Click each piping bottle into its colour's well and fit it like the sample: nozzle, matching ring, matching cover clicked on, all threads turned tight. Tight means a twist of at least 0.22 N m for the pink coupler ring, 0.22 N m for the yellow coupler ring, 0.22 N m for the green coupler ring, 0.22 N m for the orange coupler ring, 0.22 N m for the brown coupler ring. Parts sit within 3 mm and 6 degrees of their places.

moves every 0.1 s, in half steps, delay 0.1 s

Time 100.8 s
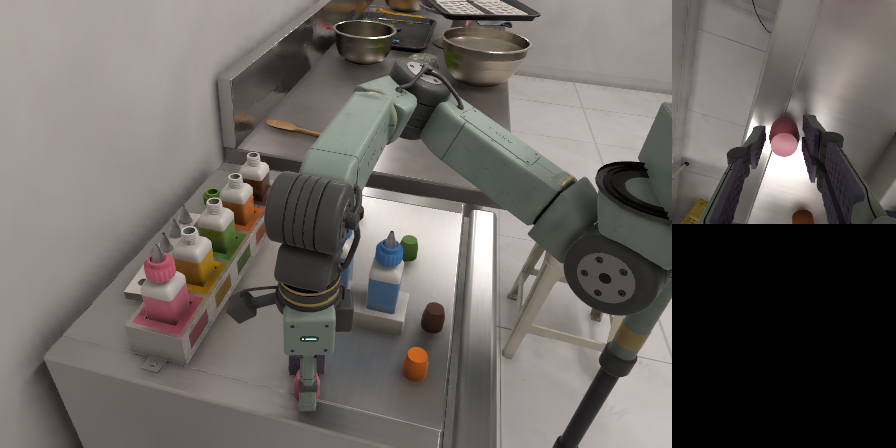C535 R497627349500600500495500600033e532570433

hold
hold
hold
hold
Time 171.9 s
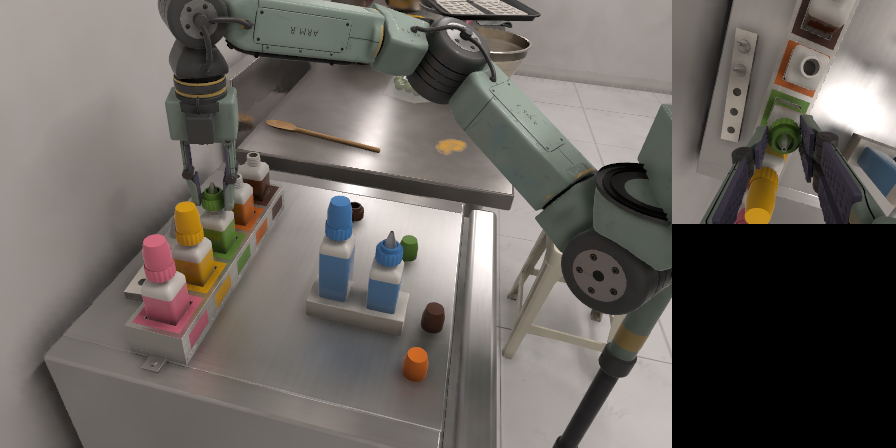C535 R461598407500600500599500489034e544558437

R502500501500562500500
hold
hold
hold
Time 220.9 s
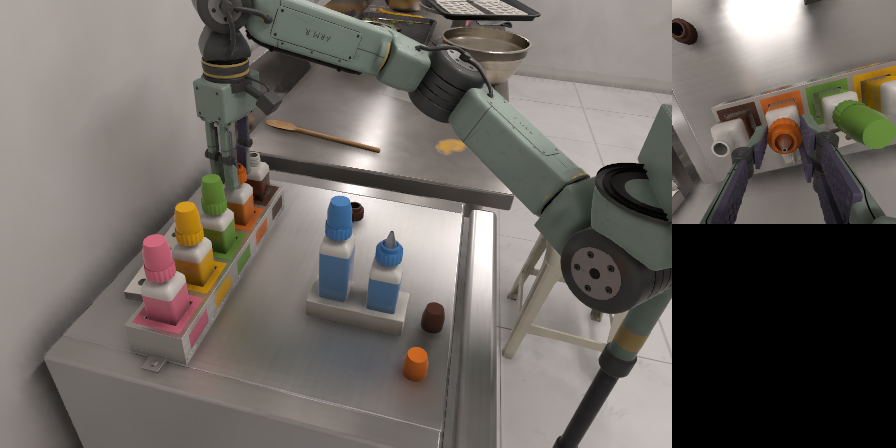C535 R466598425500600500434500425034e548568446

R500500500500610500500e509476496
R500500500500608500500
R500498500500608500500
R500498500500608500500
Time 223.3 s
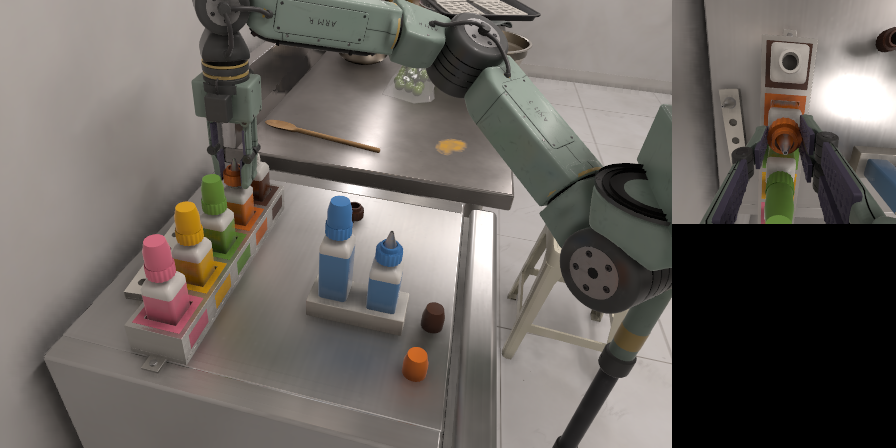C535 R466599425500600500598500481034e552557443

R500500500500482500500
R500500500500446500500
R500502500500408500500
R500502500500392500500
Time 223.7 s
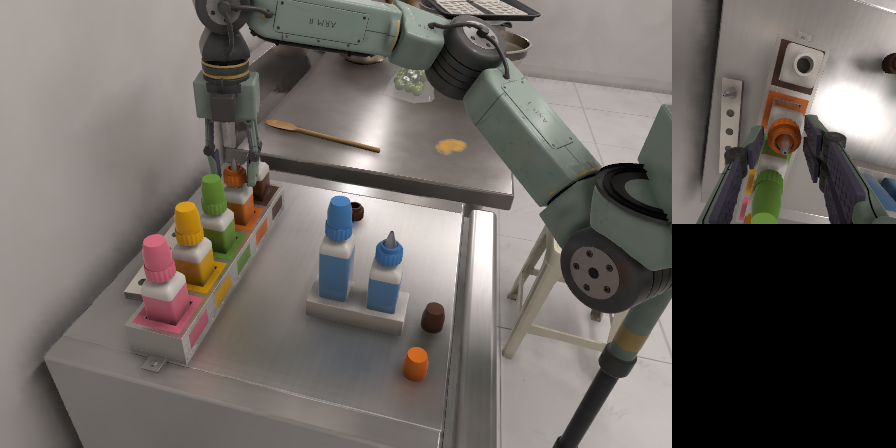C535 R466599425500600500598500519044e552559444

R500500500500390500500
R500500500500394500500
R500500500500394500500
R502502501500390500500
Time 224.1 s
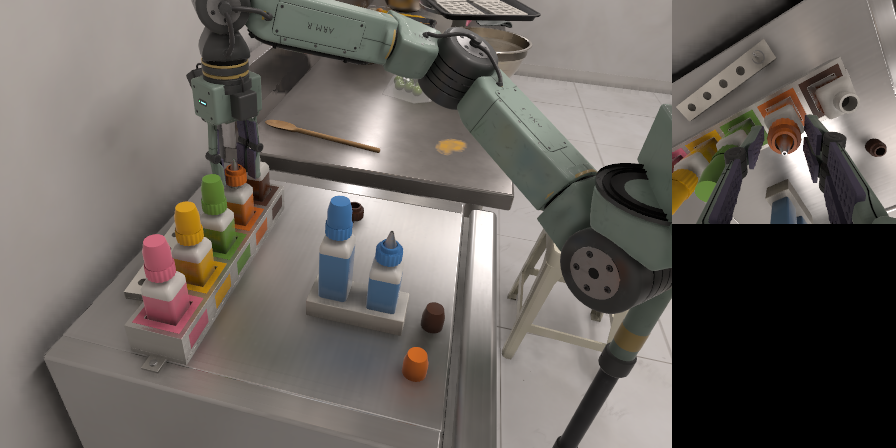C535 R466599425500600500552500585044e550563445

R500500500500390500500
R500500500500390500500
R500500500500394500500
R500500500500394500500
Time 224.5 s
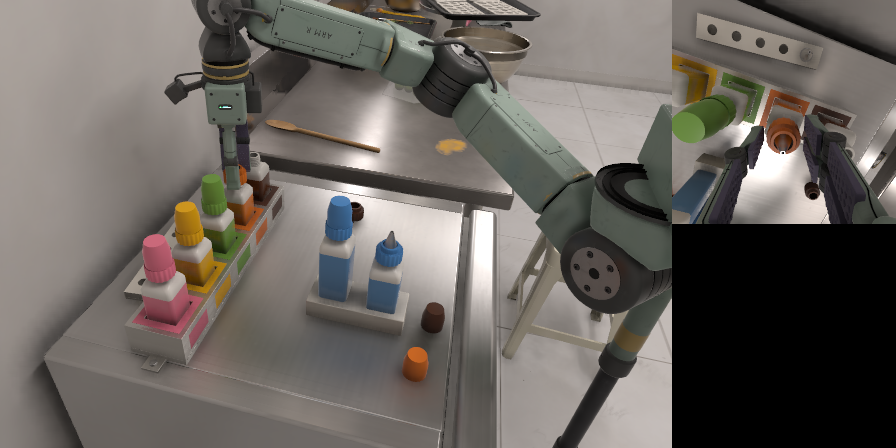C535 R466599425500600500474500597044e549567446

R500500500500388500500e499504502
R500500500500390500500e503494499
R500500500500392500500
R500500500500394500500
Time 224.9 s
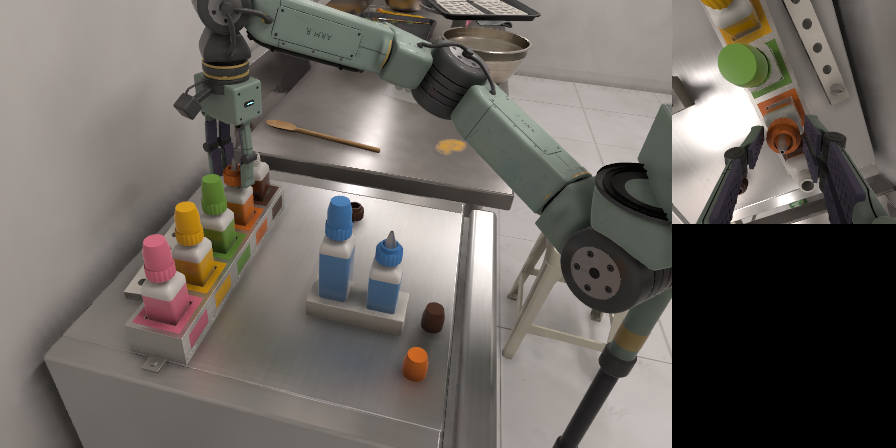C535 R466599425500600500411500545044e548568446

R500500500500392500500e501494498
R501500498500392500500
R500500500500392500500
R498502499500390500500
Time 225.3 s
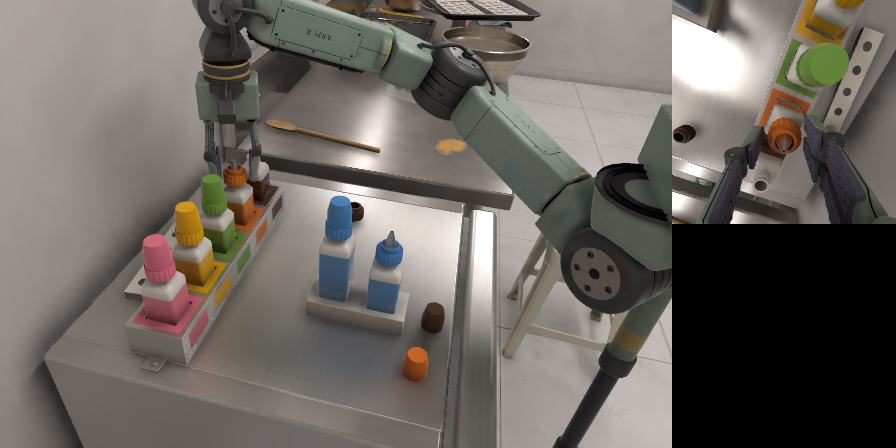C535 R466599425500600500406500466044e548569446

R500500500500392500500e506488499
R500500500500390500500
R500498500500388500500
R500502500500390500500
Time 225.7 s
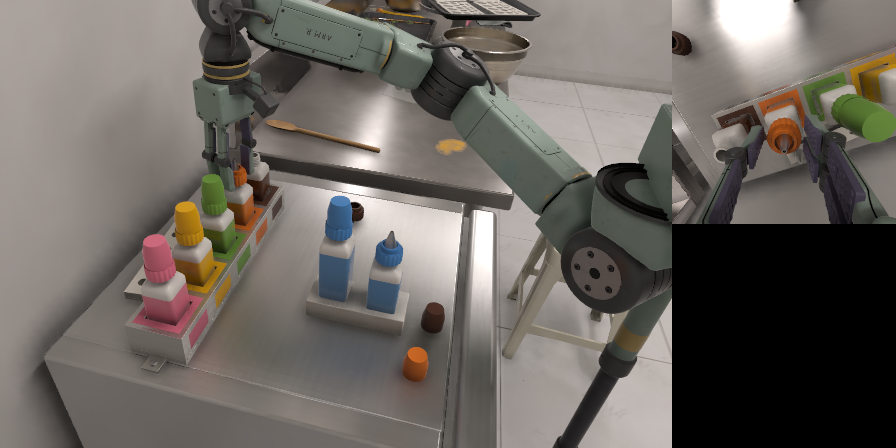C535 R466599425500600500461500408044e548569446

R500500500500402500484
R500500500500444500500
R500500500500496500500
R500500500500552500500
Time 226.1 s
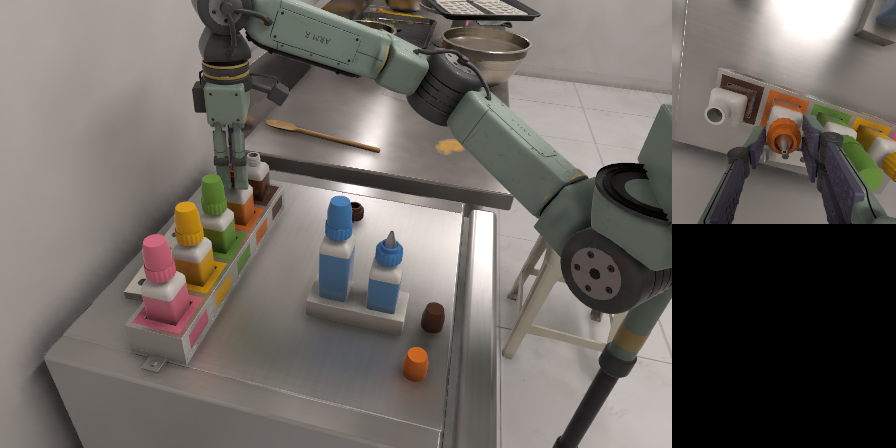C535 R466599425500600500501500400035e547570447

R500500500500590500500
R500500500500606500500
R500498500500608500492
R500498500500610500500
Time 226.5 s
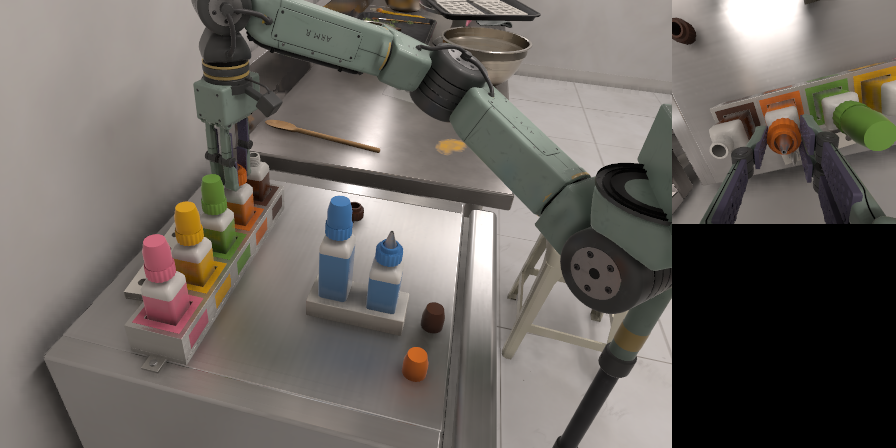C535 R466599425500600500433500426034e549568446

R500498500500608500500e510474495
R500498500500610500500
R500498500500610500500
R500498500500608500500
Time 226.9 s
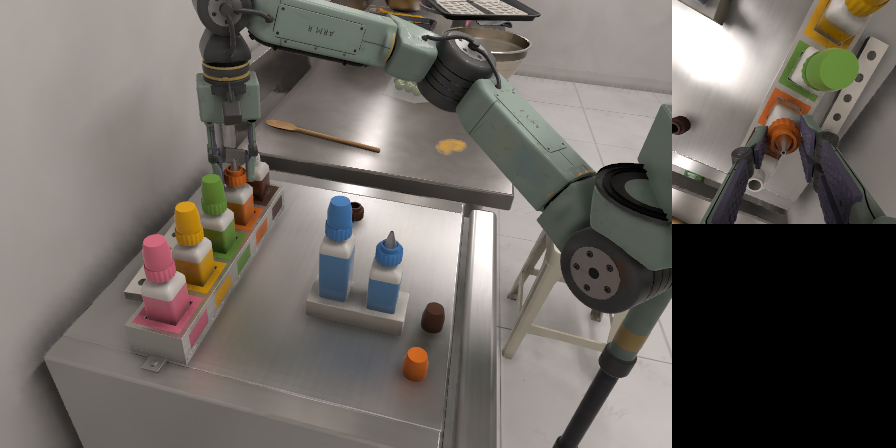C535 R466599425500600500400500497034e550563445

R500498500500608500500
R500498500500610500500
R500498500500608500500
R500498500500608500500e502490497
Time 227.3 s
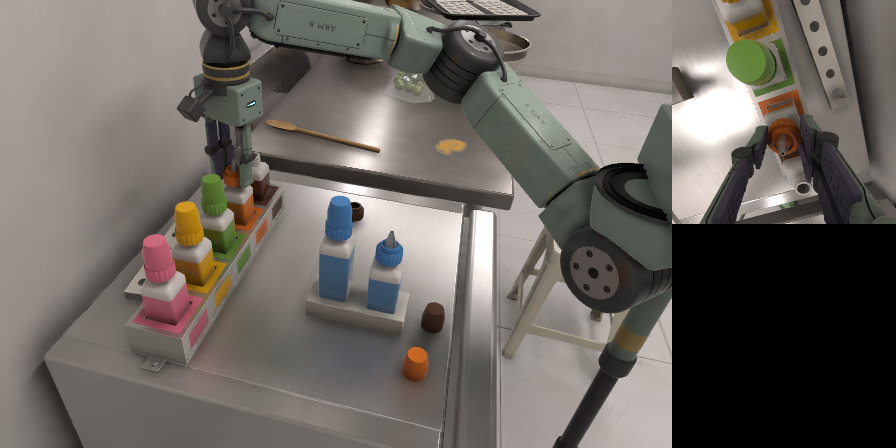C535 R466599425500600500429500571034e552558444

R500496500500610500500e498498499
R500496500500608500500
R500496500500608500500e498500499
R500496500500610500500
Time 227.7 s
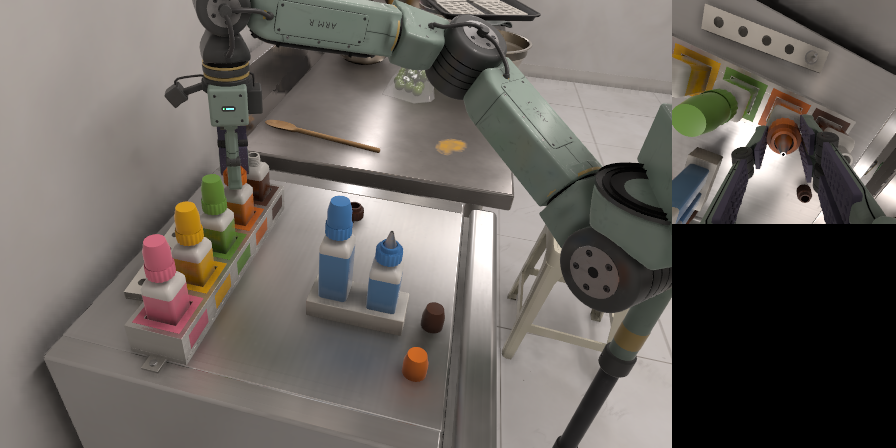C535 R466599425500600500505500600034e552558444

R500496500500608500500e498496496
R500496500500608500500e497504501
R500496500500608500500
R500496500500608500500e499504502
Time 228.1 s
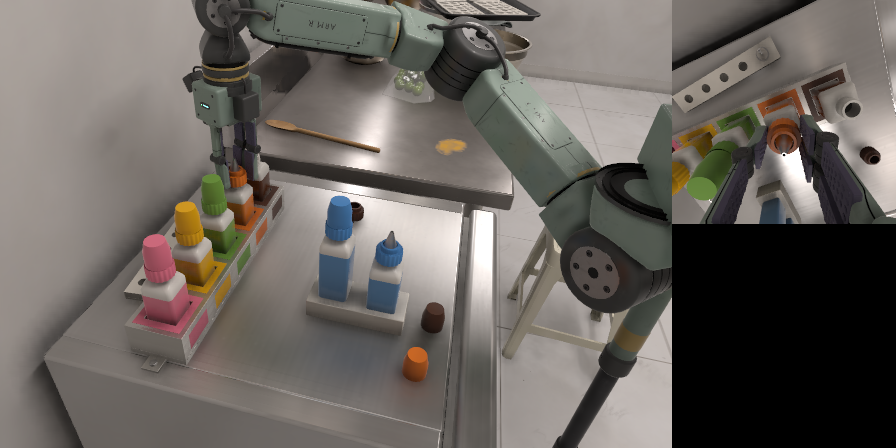C535 R466599425500600500575500566034e552557443

R500496500500610500500
R500496500500610500500e502496497
R500496500500602500500e500504500
R500494500500564500500
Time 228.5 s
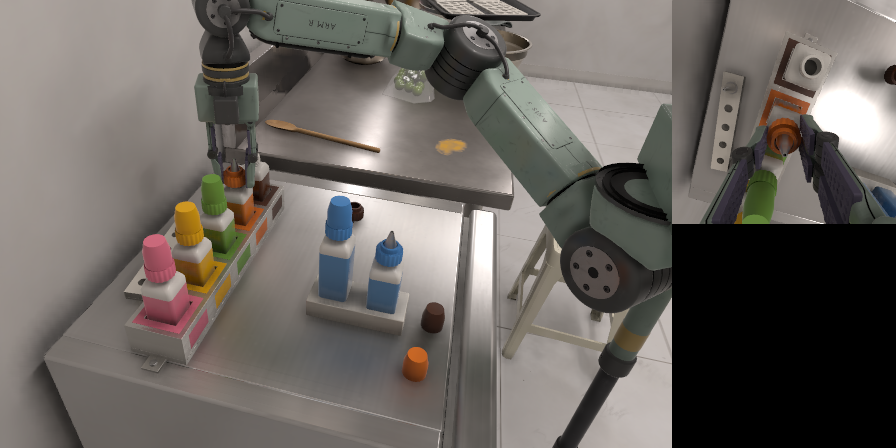C535 R466599425500600500600500491034e552558444

hold
hold
hold
R500496500500494500510
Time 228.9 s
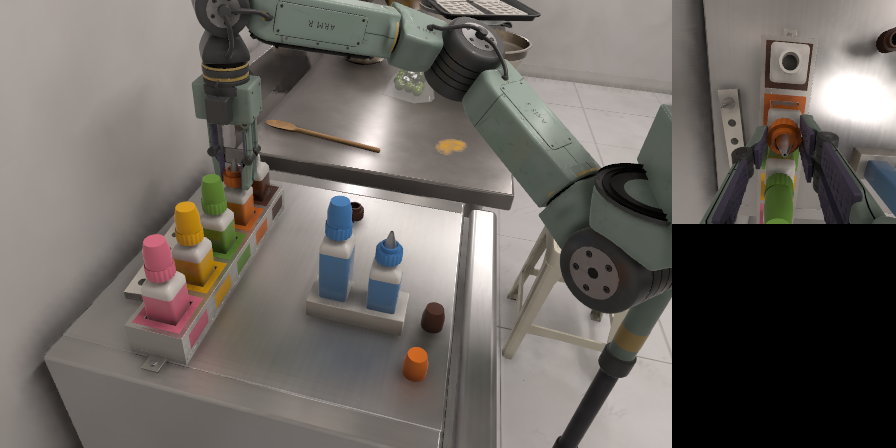C535 R466599425500600500598500482034e552558444

R500498500500482500500
R500502500500446500500
R500504500500412500500
R500502500500396500500
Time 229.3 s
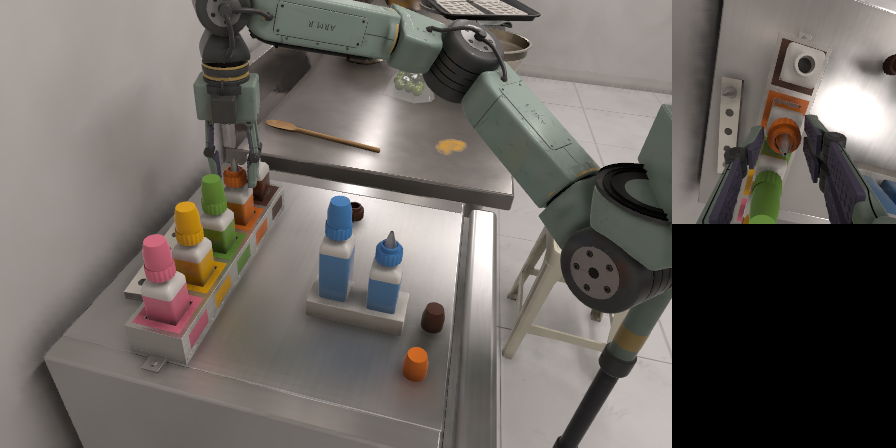C535 R466599425500600500598500520044e551560444

R500500500500392500500
R500500500500390500500
R500502500500390500500
R500502500500392500500
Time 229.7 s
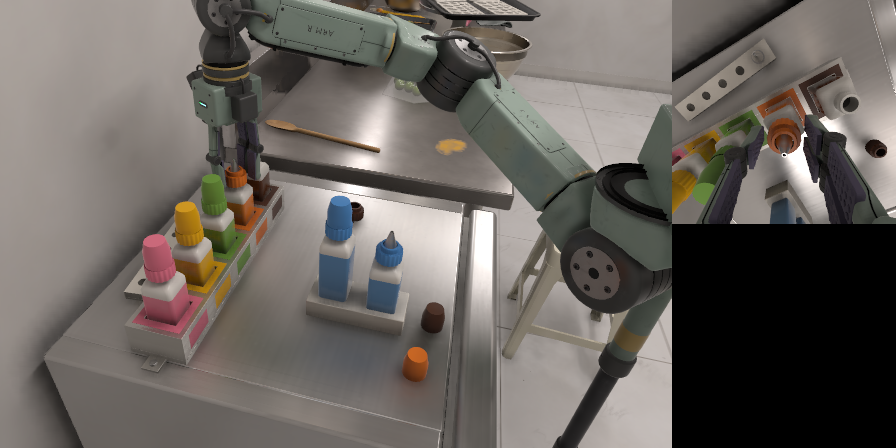C535 R466599425500600500552500586044e550565446

R500500500500392500500
R502500501500392500500
R500500500500390500500
R500500500500392500500e498500499
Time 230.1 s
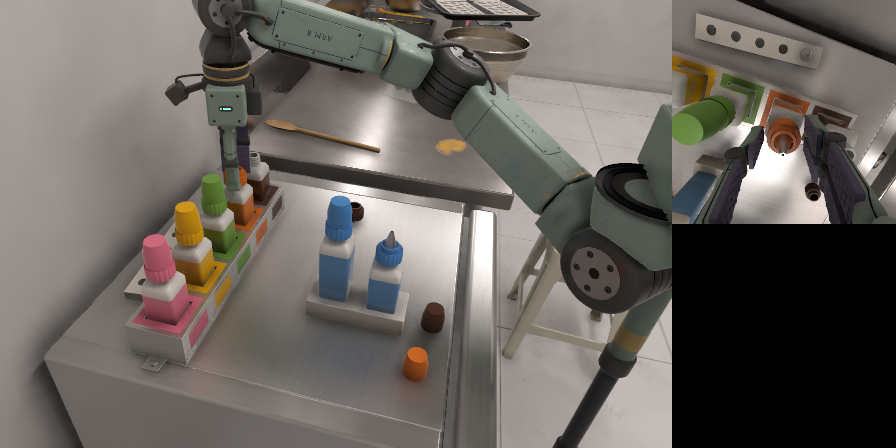C535 R466599425500600500474500597044e549568446

R500500500500388500500
R500500500500392500500
R500500500500392500500e500498500
R500500500500390500500e504488498
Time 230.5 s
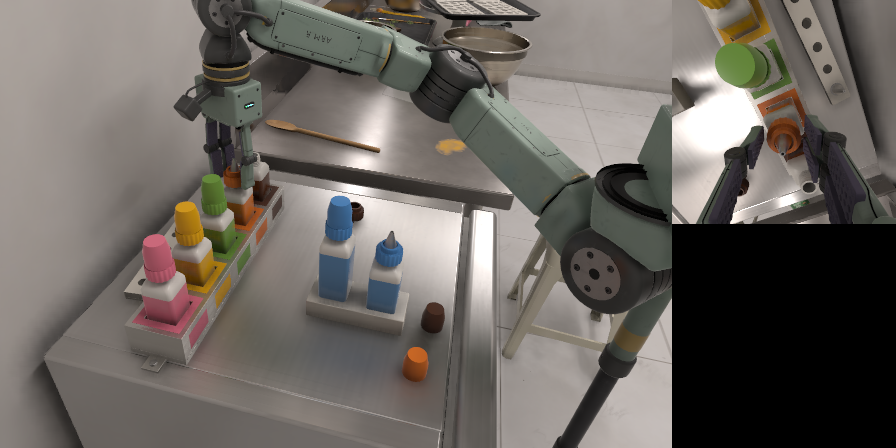C535 R466600425500600500411500546044e548568446

R500498500500390500500
R500500500500390500500
R500502500500392500500e503494499
R500500500500392500500
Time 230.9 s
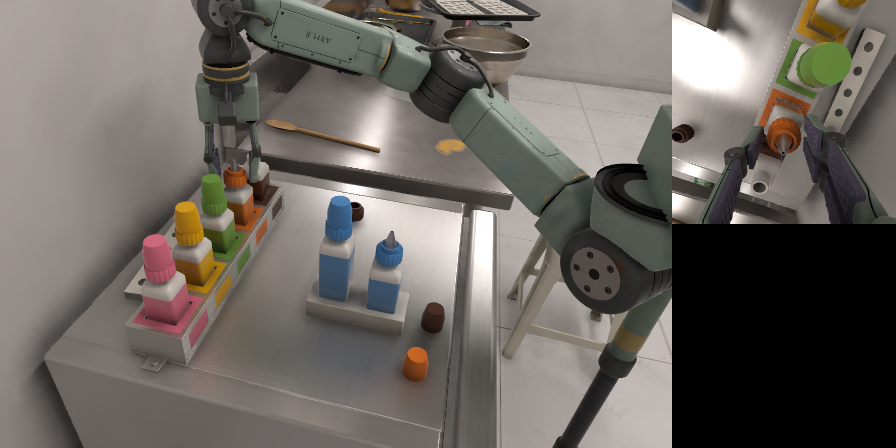C535 R466600425500600500406500466044e548568446

R500498500500390500500
R500500500500392500500
R500500500500390500500e506488499
R500500500500390500500
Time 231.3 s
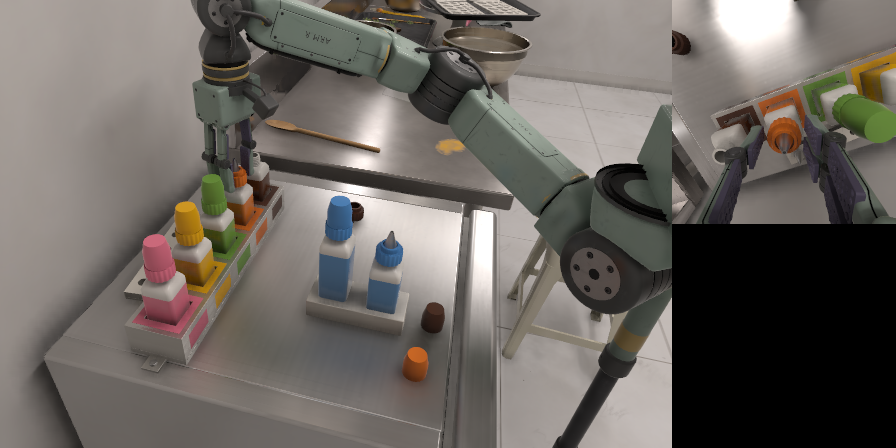C535 R466599425500600500461500408044e548568446

R500500500500398500484
R500502500500442500500
R500500500500500500500
R500498500500554500500
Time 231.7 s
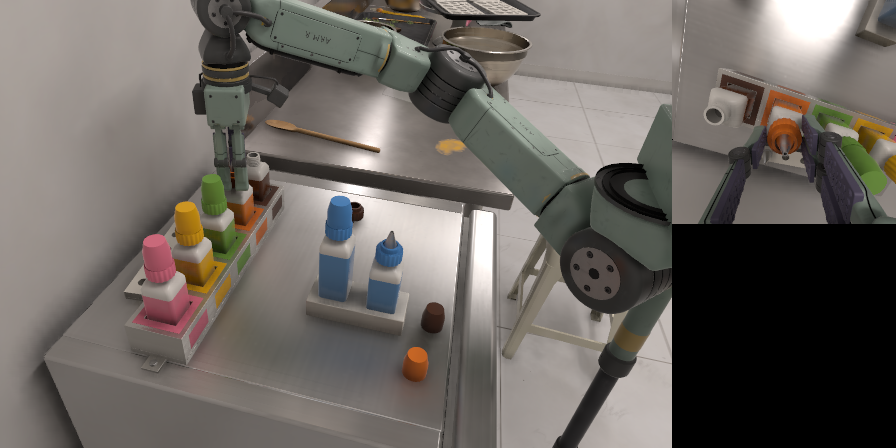C535 R466599425500600500501500400035e548569446

R500500500500592500500
R500500500500610500500
R500498500500610500492e510476495
R500498500500610500500
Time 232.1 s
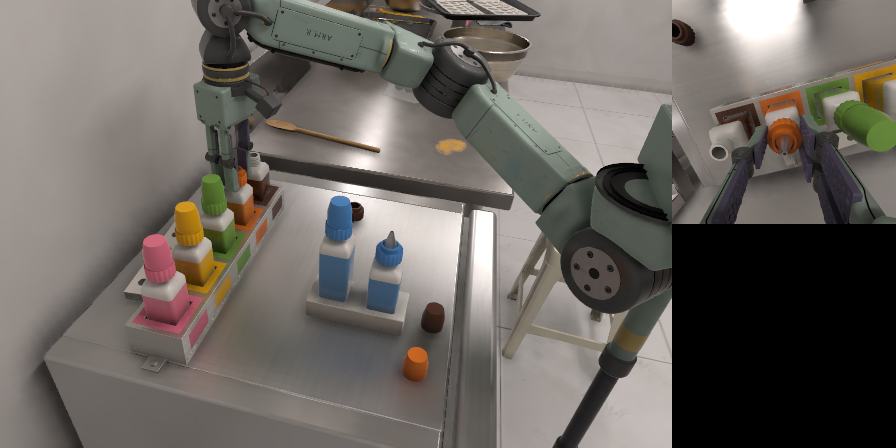C535 R466600425500600500433500426034e550565446

R500498500500610500500
R500498500500612500500
R500498500500612500500
R500498500500610500500
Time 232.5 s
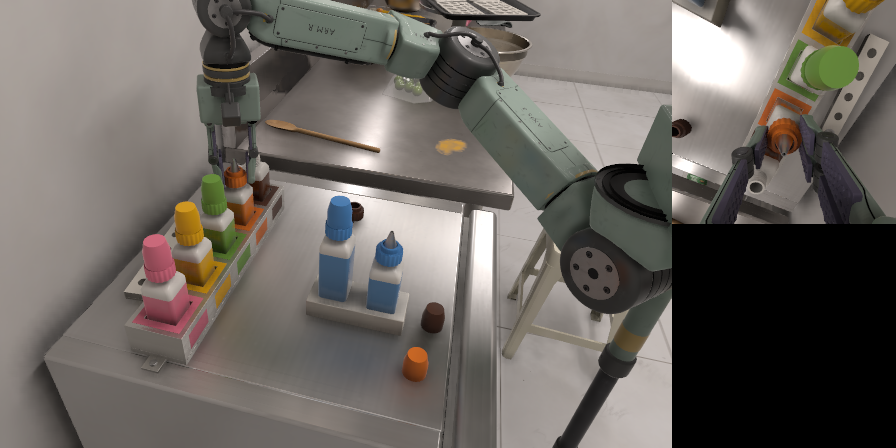C535 R466600425500600500400500500034e551561445

R500498500500610500500
R500498500500612500500e499492497
R499498502501614498500
R499498502501610498500e500492496
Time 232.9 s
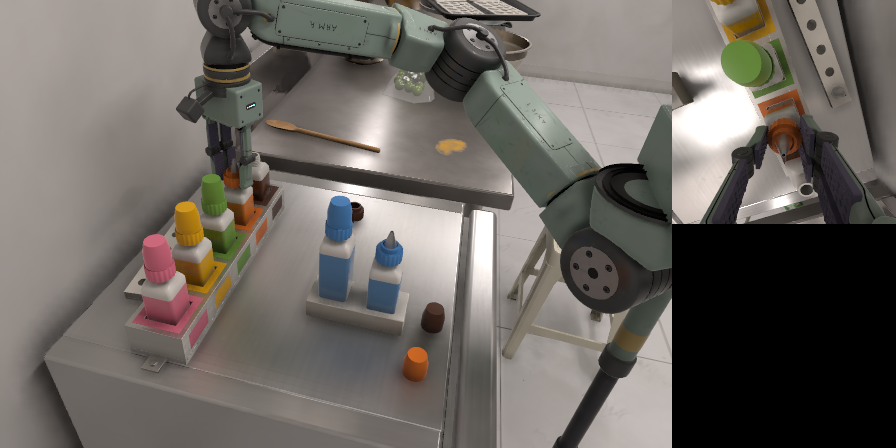C535 R466600425500600500432500574034e552558444

R499496502500612500500e497502501
R499496502500610500500
R499496502500610500500e499498497
R499496502500612500500e498502499
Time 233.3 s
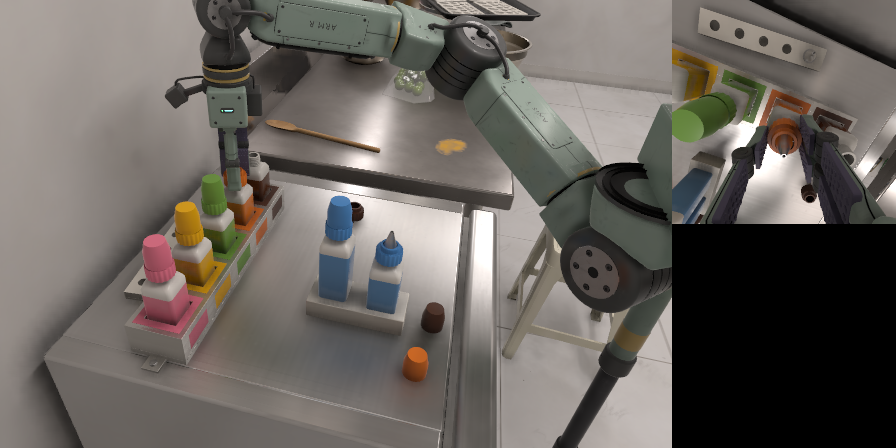C535 R466600425500600500510500599034e552558444

R499496502500610500500e498500499
R500496500500610500500e497504501
R500496500500610500500
R502496501500596500500e502492497
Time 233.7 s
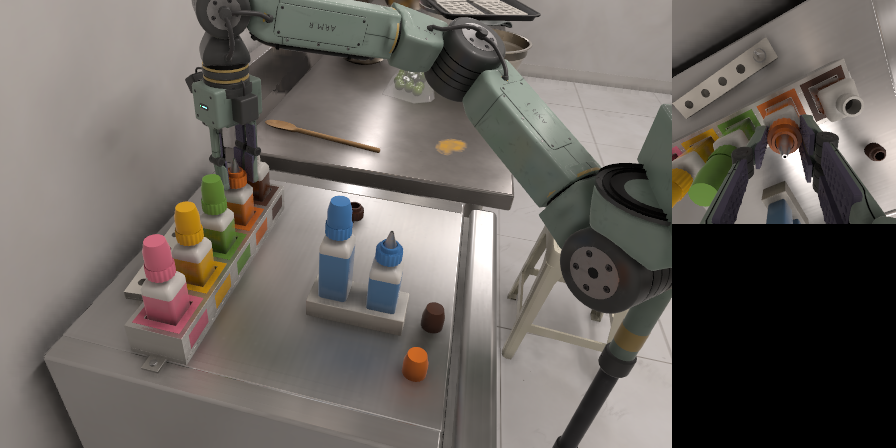C535 R466600425500600500580500560034e552558444

R502496501500580500500e498506503
R502496501500560500500
R500496500500544500500
R501496498500524500500
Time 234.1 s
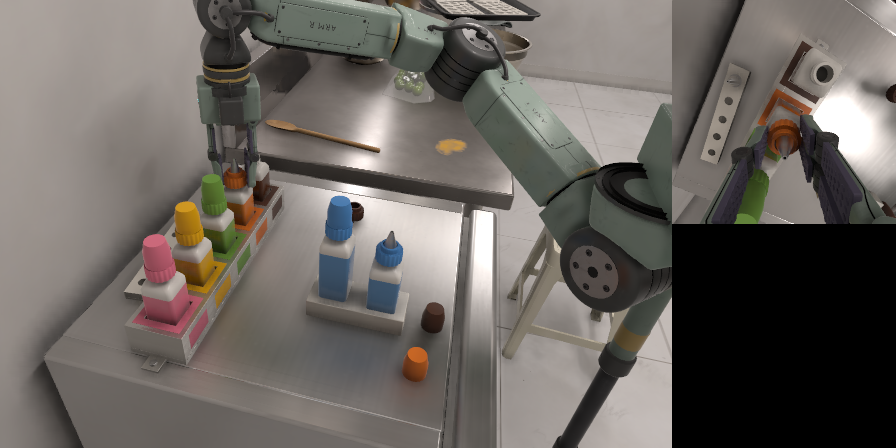C535 R466600425500600500598500519034e552558444

R500496500500512500500
hold
hold
R501496498500504500510
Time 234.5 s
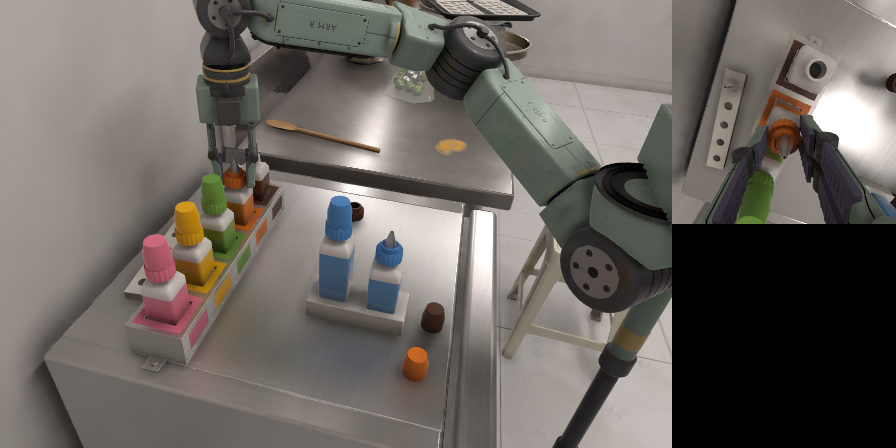C535 R466600425500600500599500516034e552558444

hold
hold
hold
hold
